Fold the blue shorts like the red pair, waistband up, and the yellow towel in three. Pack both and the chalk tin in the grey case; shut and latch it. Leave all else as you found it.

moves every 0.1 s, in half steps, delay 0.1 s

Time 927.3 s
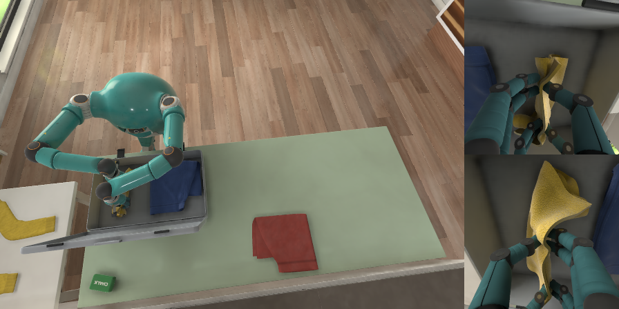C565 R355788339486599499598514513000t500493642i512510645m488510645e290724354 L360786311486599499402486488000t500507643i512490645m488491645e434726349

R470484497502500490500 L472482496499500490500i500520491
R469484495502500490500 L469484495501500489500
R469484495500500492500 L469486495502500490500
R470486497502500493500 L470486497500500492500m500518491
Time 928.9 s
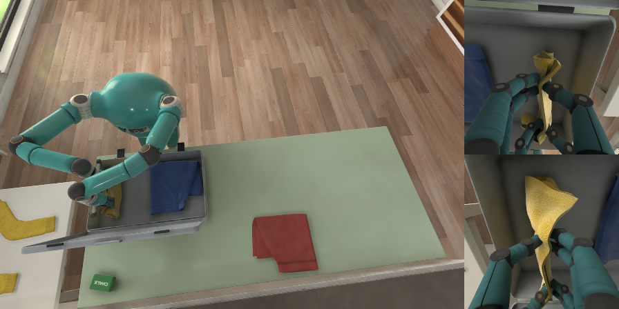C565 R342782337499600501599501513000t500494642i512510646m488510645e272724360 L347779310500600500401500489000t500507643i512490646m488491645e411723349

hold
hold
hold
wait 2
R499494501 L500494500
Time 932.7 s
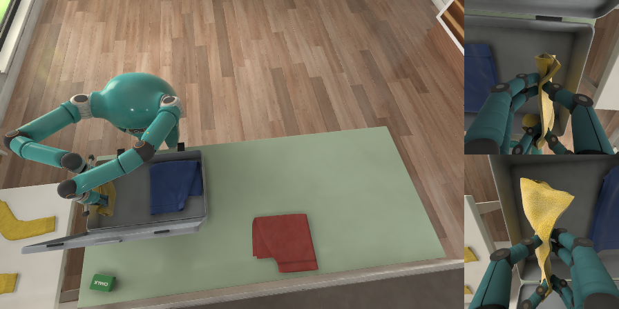C565 R340769337499600499599501512000t500494642i512510646m488510645e271718363 L345769309501600500401501488000t500507643i512490646m488491645e406720352

R485518498500500497500 L485516498
R485522498 L485518498
R485526498 L486522499500500503500
R490528498500500503500 L492524500e501504499
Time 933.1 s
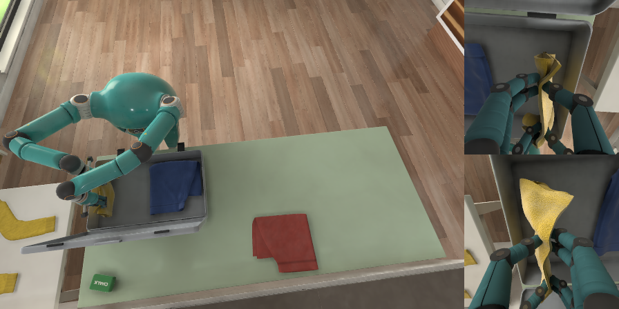C565 R337773337501600500599499512000t500494642i512510646m488510645e268720364 L341773309501600500401501488000t500507643i512490646m488491645e402722352

R497530500501500504500 L496526498500500506500
R503530500500500506500 L501526499498500507500t500479488
R506532500500500508500 L507528499500500508500
R510530502499500511500 L508526500499500511500
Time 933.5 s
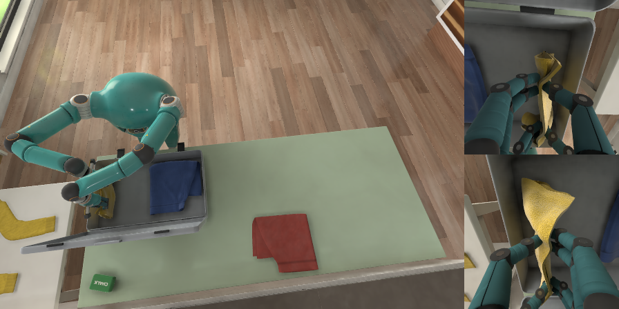C565 R336780336497600500599503512000t500494642i512510646m488510645e268723363 L341779309496600499401496488000t500507643i512490646m488491645e405723351

R513528502498500513500e529500485 L511526501498500513500
R518524502498500510500e532498485 L518522502499500511500
R524520503498500510500e536498484 L522520504499500511500
R525518504499500511500t500519489 L525518504498500510500
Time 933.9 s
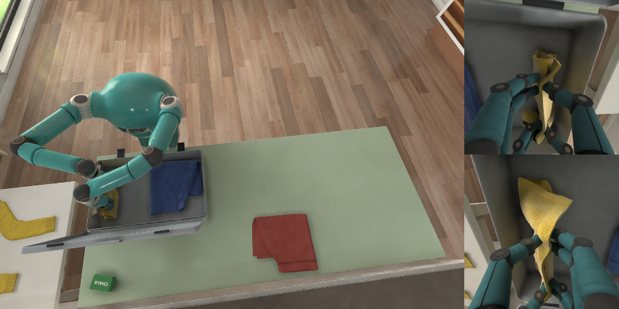C565 R339786337489599498599511512000t500494642i512510646m488510645e274723360 L344784309488599499402488488000t500508643i512490646m488491645e414726348

R527516503499500511500 L530518503498500510500
R528514502498500510500 L530516503499500511500
R530514503498500510500 L528516504501500510500
R528516504498500510500 L527514503500500508500
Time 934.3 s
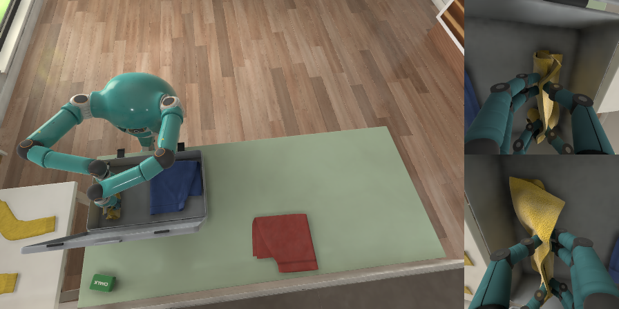C565 R345789337481598498597519512000t500493642i512510646m488510645e283724356 L350788310480598497403480488000t500508643i512490646m488491645e426727347

R528516504500500508500 L527516503500500508500
R528516504500500508500 L527516503498500510500
R528516504498500510500 L528516504498500510500
R528516504498500510500m500483492 L530514503500500508500
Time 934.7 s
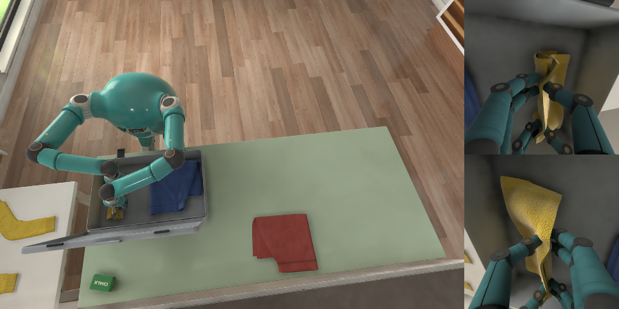C565 R351793338474597497596526512000t500493642i512510646m488510645e293725353 L355791311473596496404473488000t500508643i512490646m488491645e436730348

R528516502498500510500 L530516503501500510500
R527516503500500508500 L527516503499500511500
R528516504500500508500 L527518503498500510500
R528516504500500508500 L528516504500500508500
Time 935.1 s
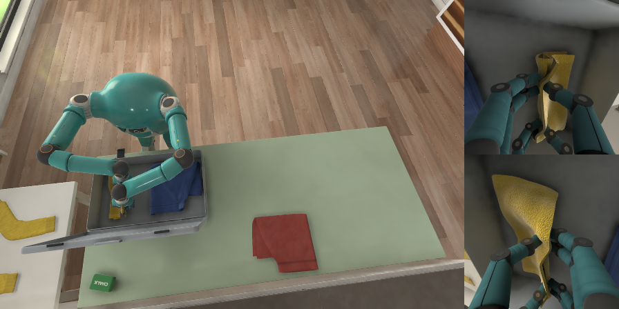C565 R357796339467594496594533512000t500493642i512510646m488509645e303727352 L362794311466594496407466488000t500508643i512490646m488491645e446733350

R527516503498500510500m500483492 L528516504500500508500
R527516503498500510500e547504501 L527516503500500508500
R527516503498500507500e545502503 L527518503500500508500
R527518503498500507500 L525518504500500508500
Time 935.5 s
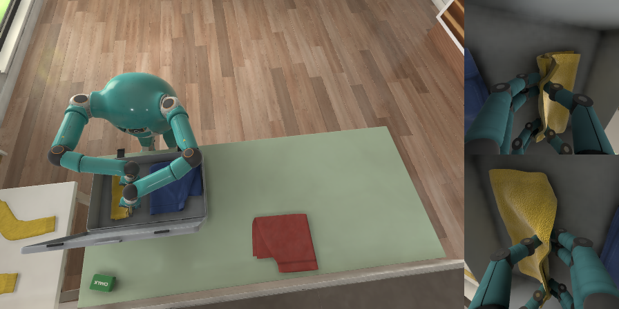C565 R363799340460592495591540511000t500493642i512510646m488509645e313729351 L367798312460592495409460488000t500508643i512490646m488491645e454736352

R525518504498500507500 L525520504500500508500t500478487
R525516504500500506500 L525518504498502507500
R521514503500500506500 L521514503500500506500
R515512502 L515512502500500506500
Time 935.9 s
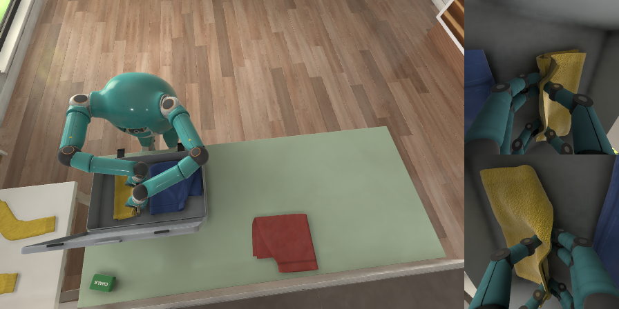C565 R368803340456590495589544511000t500493642i512510646m488509645e322731352 L373802313455589494412455489000t500508643i512490646m488491645e461739355

R511510501500500503500 L511510501
R507506502 L507506502
R503502500499500501500
hold
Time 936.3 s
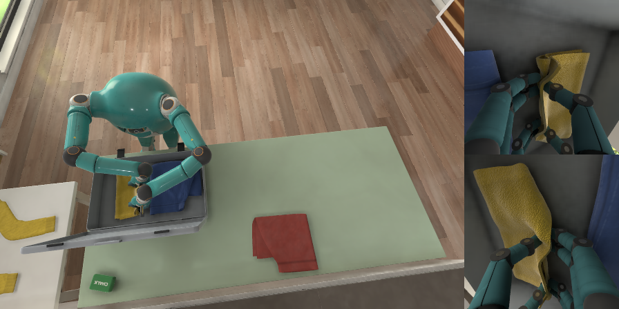C565 R370805341454589495588546511000t500493642i512510646m488509645e326733353 L375803313453588494413453489000t500508643i512490646m488492645e464741357

hold
R497494500501500499500 L499494499
R496488498502500496500 L496486498500500497500
R494482500500500494500 L494480500500500494500
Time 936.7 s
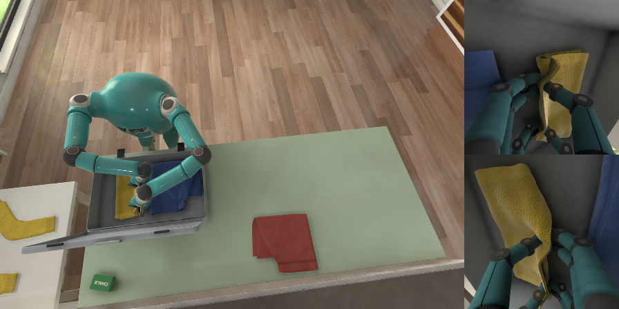C565 R370804341455589495588546511000t500493642i512510646m488509645e326733353 L375803313454588494412453489000t500508643i512490646m488492645e464740357

R492478500500500494500 L493478498500500492500
R490474501500500492500 L492474497502500490500
R487472498502500490500 L489472497502500490500
R486472499502500490500 L486472499502500490500
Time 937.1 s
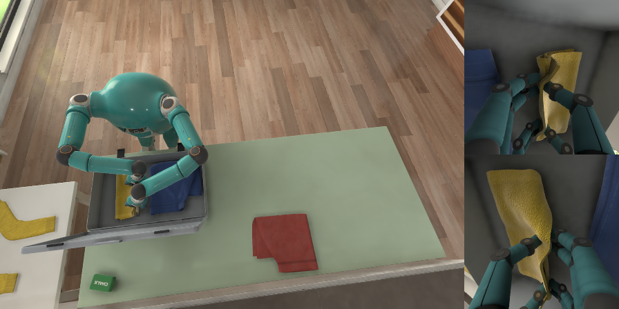C565 R368799340460591495591541511000t500493642i512510646m488509645e320730352 L373798313459591495409459489000t500508643i512490646m488491645e461737355

R486472499502500490500e479492497 L485472498501500489500e469472490
R483474496502500490500e462480502 L485474498501500489500
R480476496502500487500 L482474498502500487500
R479476497502500487500 L480474496502500487500
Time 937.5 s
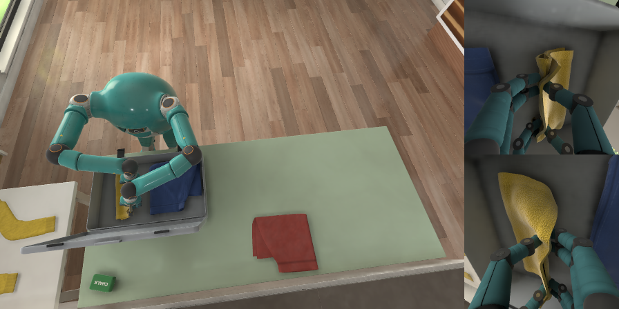C565 R365793340467594496594533512000t500493642i512510646m488509645e313726352 L370792312467594496406467488000t500508643i512490646m488491645e455732353

R479478497501500489500 L479476497501500489500
R477478499501500489500 L477478499501500489500
R477478499502500490500 L476480497501500489500
R478482496502500490500t500520489 L478482496502500490500
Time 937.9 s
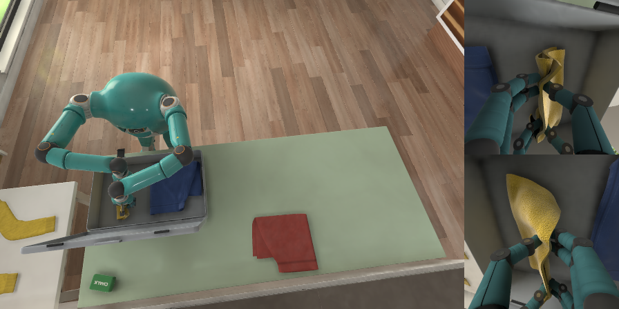C565 R360788339476597497596524512000t500493642i512510646m488509645e303724353 L365787312476597497404476488000t500508643i512490646m488491645e446728351

R480486496502500490500 L482484498500500492500
R485488498502502493500 L485488498500500492500i500520490
R489490499502500496500i500480490m500482491 L487492498
R494494500500500497500 L494496500500500497500
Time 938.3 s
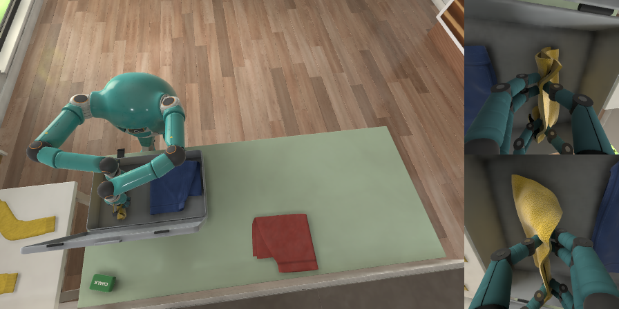C565 R356785339482598498598518512000t500494642i512510646m488510645e295723354 L361784311482598498402482488000t500508643i512490646m488491645e438725349

hold
R500500500
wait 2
R494498500 L496498498
R489494499 L490496498
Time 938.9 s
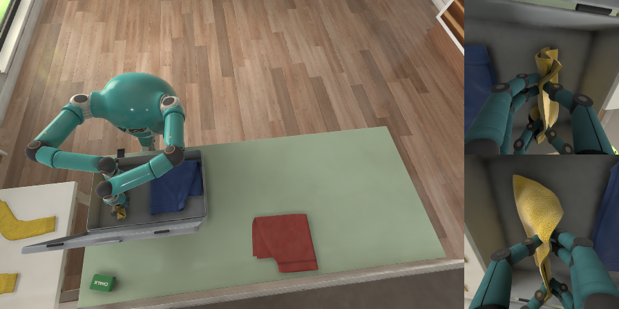C565 R356785339483598498598517512000t500494642i512510646m488510645e293723354 L361783311483598498402483488000t500508643i512490646m488491645e437725349

R485492498500500497500 L483494496501500499500
R482492498 L479492497500500497500
R476494497500500497500 L476492497500500497500
R475494499500500497500 L473494497500498497500
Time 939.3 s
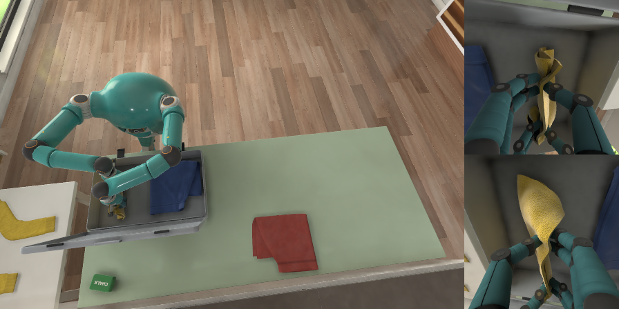C565 R353784338484599498598516512000t500494642i512510646m488510645e290722355 L358782311484599498402484488000t500508643i512490646m488491645e433725349

R472496498 L472498496
R473500497501500501500 L473502497499500501500
R473504497500500506500 L475504496500500506500
R473508497500500508500 L476508497500500508500
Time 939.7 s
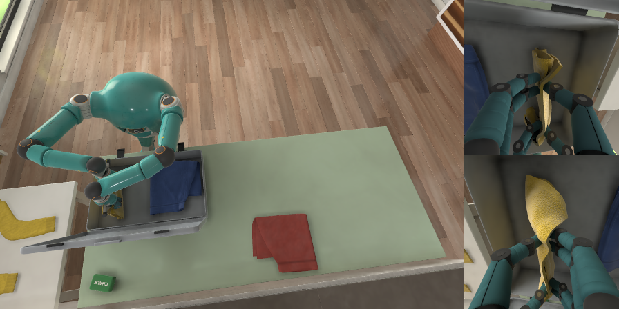C565 R347783338485599498598515512000t500494642i512510646m488510645e284723356 L352782310485599498402484487000t500508643i512490646m488491645e426725348

R479514497499500511500e501494501 L480514496499500511500
R485518498499500514500 L483520496498500513500
R492522497498500515500 L490524495496500514500
R495526497498500513500 L496526496498500513500
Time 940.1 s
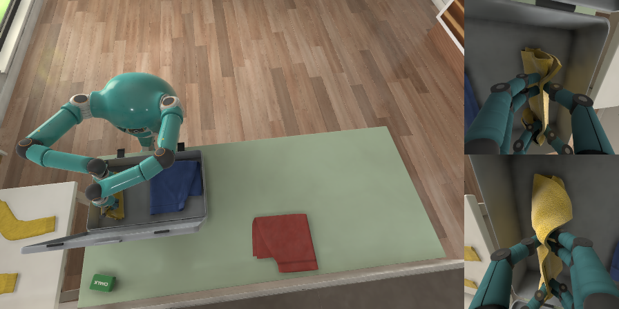C565 R342786337477597497596523512000t500494642i512510646m488510645e284722356 L347784309477597497404477487000t500508643i512490646m488491645e426728347

R497528497498500513500t500520488 L498526494499500514500
R497528497498500513500 L497528497498500513500
R499528496499500511500 L499528496498500510500
R499528496500500508500 L502528496498500510500
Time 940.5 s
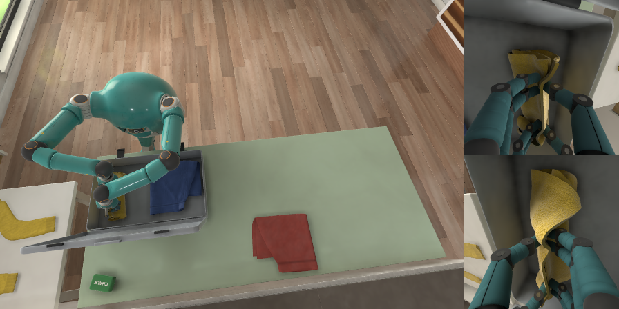C565 R341791336467594496594533512000t500494642i512510646m488510645e288724354 L346790308468595496406467488000t500508643i512490646m488491645e431732347

R500528494498500507500 L502528496500500508500
R500528497498500507500 L500528497500500508500e513514499
R500524497498500507500 L499524496500500508500
R500522497500500506500 L502522496500500506500
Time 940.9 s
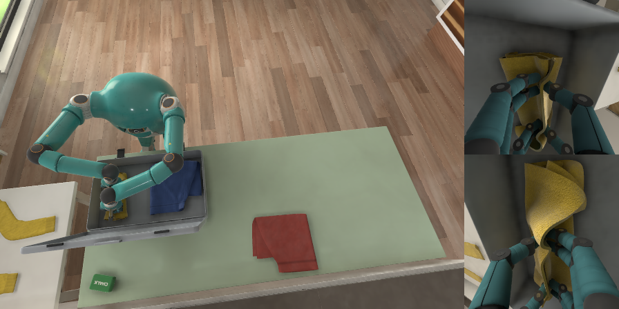C565 R341798335462592495592539512000t500493642i512510646m488510645e292728353 L346796307461592495409461488000t500508643i512490646m488491645e434737346

R500518497500500506500 L502518496498500504500
R500514497 L500514497498500504500
hold
L500502500
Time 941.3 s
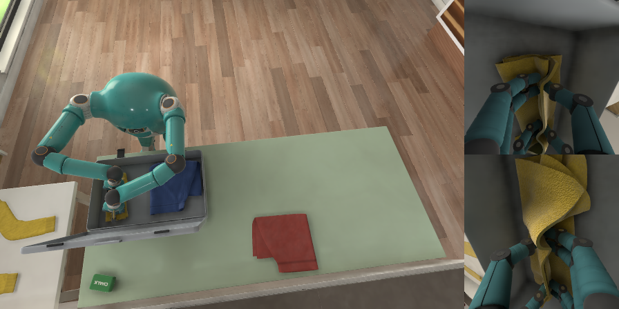C565 R341801335458591495590542511000t500493642i512510646m488510645e295730352 L346800307458591494410458488000t500508643i512490646m488491645e436739346

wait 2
Rt500518490i500482492m500484493
Rt500507496i500491496m500493497
Rt500495502i500502500m500503501
Rt500490503i500506501m500507501
R500498500500500497500t500486503i500509501m500509501
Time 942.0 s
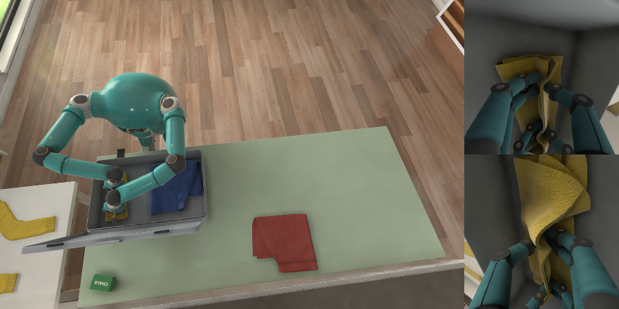C565 R341802335458591495590542511001t500492643i512510646m488510645e295730352 L346801307458590494410457488000t500508643i512490646m488491645e436740346

hold
R503498500t500492500i500506500m500506500
R503498500500500497500t500497500i500504500
Rt500497500i500504500m500504500
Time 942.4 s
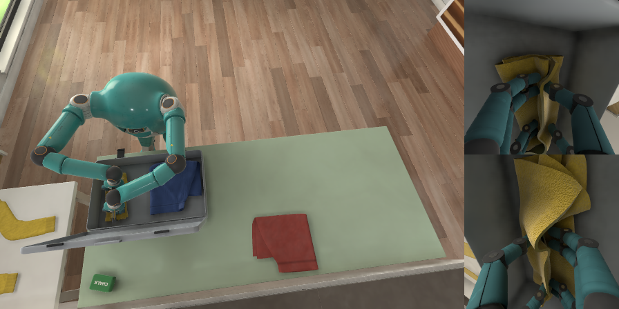C565 R341801335459591495591541512023t500479646i512519647m488519646e294730352 L346801307458590494410457488000t500508643i512490646m488491645e436740346

R500498500t500497500i500505500m500505500
R503496500500500497500t500497500
R503496500t500496500i500504500m500504500
Rt500496500i500504500m500503500
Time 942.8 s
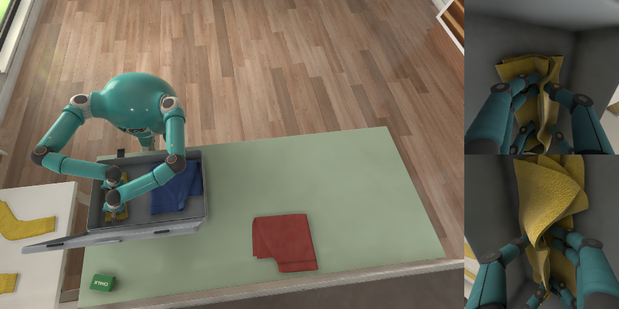C565 R342801335461592495591539512031t500475645i512523647m488524646e293730352 L346801307458590494410457488000t500508643i512490646m488491645e436740346

R503496500500500497500m500503500
R503488500500500494500
R504480502502500493500t500498500i500502500m500502500
R505476503502500493500
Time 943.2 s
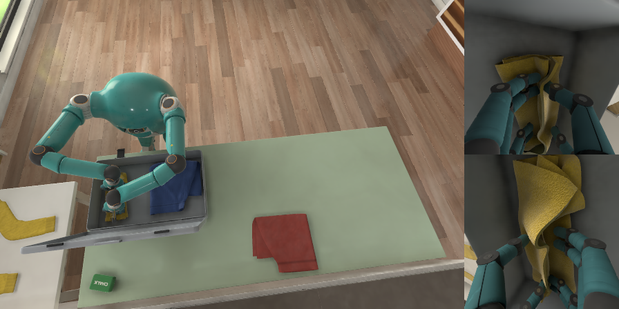C565 R342799335464593495592537512038t500472645i512527647m488527646e292729352 L346801307458590494410457488000t500508643i512490646m488491645e436740346

R505476503500500492500i500502500m500502500
R506478500500500492500t500499500m500501500e490484506
R505478503502500493500t500499500m500501500
R510480515500502494500m500501500
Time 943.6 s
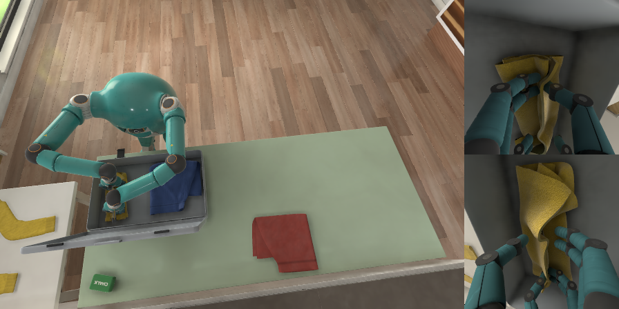C565 R343794335469595496594531512041t500470646i512529647m488529646e290727353 L346801307458590494410457488000t500508643i512490646m488491645e436740346

R518482527500500494500t500499500i500501500
R522484531502500493500m500501500
R522486531502500493500
R517492531500500494500
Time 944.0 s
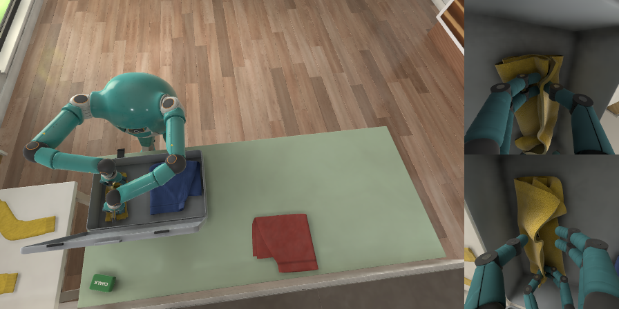C565 R347790340474596497596526512043t500469646i512529647m488529646e289724354 L346801307458590494410457488000t500508643i512490646m488491645e436740346

R514500533
R511504530502500496500
R511504530
R509504532500500497500
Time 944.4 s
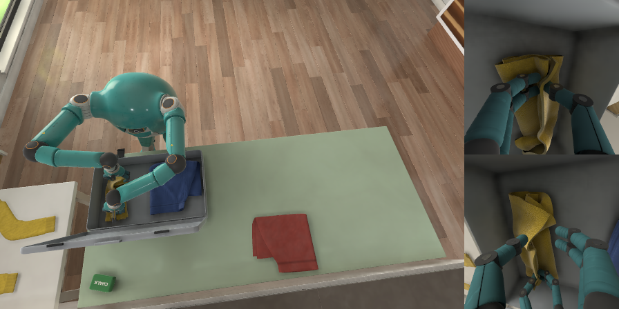C565 R350790347477597497597523512043t500469646i512530647m488530646e290724354 L346801307458590494410457488000t500508643i512490646m488491645e436740346

R511502530500500497500e507490502
R507500517e504492502
R502500506
hold
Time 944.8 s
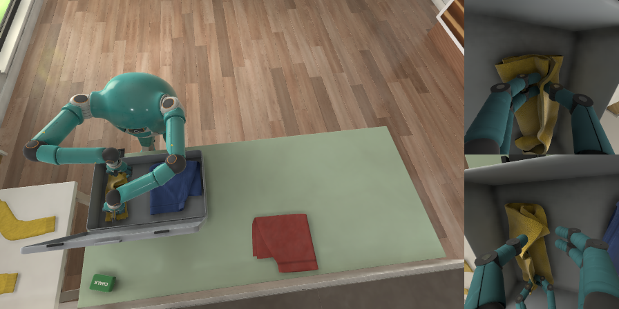C565 R352790353479598497597521512043t500469646i512530647m488530646e291723354 L346801307458590494410457488000t500508643i512490646m488491645e436740346

hold
R497500497500506500500
R495500491500514500500
R491502487500522497500
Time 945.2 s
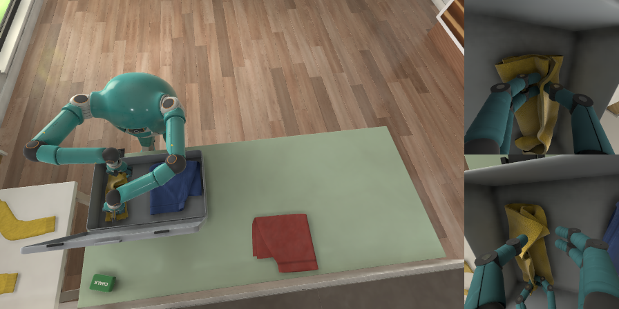C565 R352790353479598497597521510043t500469646i512530647m488530646e291723354 L346801307458590494410457488000t500508643i512490646m488491645e436740346

R491502484500526497500
R490502482499530499500
R490502482500532500500
R490502482501532499500
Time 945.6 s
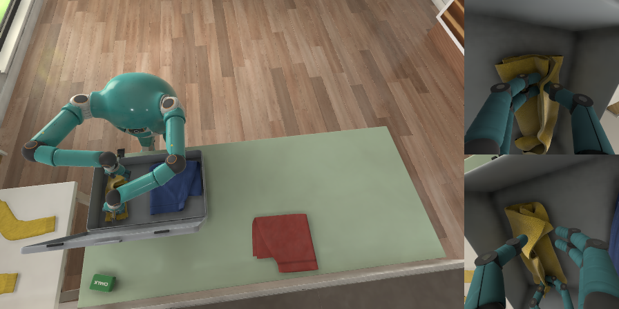C565 R350790349480598501598520492043t500469646i512530647m488530646e288724355 L346801307458590494410457488000t500508643i512490646m488491645e436740346

R490504485500532497500
R490504485499534499500e490496504
R492504485499534499500
R494504487499534499500
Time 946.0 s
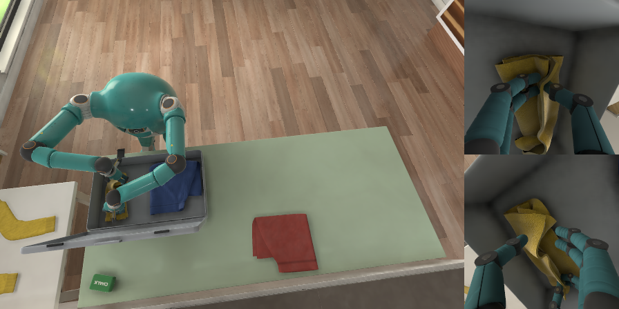C565 R348791346482598506593519468043t500469646i512530647m488530646e286724355 L346801307458590494410457488000t500508643i512490646m488491645e436740346

R492506491500534497500
R493506493500532497500
R496508493499530499500
R496516493500524500500
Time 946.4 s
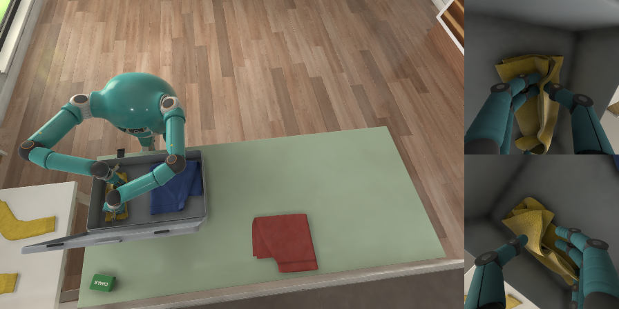C565 R347792344486598510582518445043t500469646i512530647m488530646e283725355 L346801307458590494410457488000t500508643i512490646m488491645e436740346

R495522494500516500500
R496528496500508500500
R497530497500504500500
R499530499500502500500
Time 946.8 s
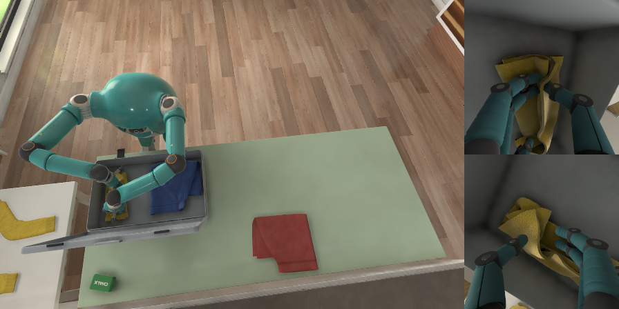C565 R346797343487598512574517435043t500469646i512530647m488530646e282728355 L346801307458590494410457488000t500508643i512490646m488491645e436740346

R500526500500502500500e501504499
R500520500500502500500e501504499
R500514500
hold
